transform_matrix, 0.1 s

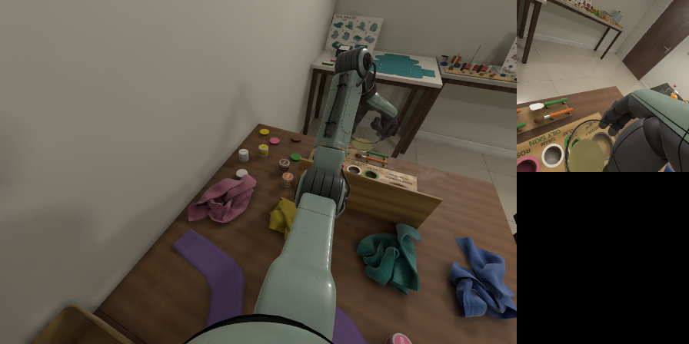R 742 -359 231, -1 0 -100, 9 -100 0, 96, tips 19 -7 149, 31 109 151, 7 108 150, -13 52 67. Base. Head 0 44. Camera 112 0 666, 72 0 -70, 0 -100 0
matrix: 0.996 0.085 -0.006 0.742 0.085 -0.996 0.002 -0.359 -0.006 -0.002 -1.000 0.231; gripper: 0.096; thumb: 0.019 -0.007 0.149; index: 0.031 0.109 0.151; middle: 0.007 0.108 0.150; ring: -0.013 0.052 0.067
base: 0.000 0.000 0.000
head: 0.001 0.769

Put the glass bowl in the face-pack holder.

matrix: 0.999 0.033 -0.006 0.720 0.033 -0.999 0.002 -0.396 -0.006 -0.003 -1.000 0.204; gripper: 0.082; thumb: 0.019 0.006 0.151; index: 0.030 0.103 0.151; middle: 0.007 0.101 0.150
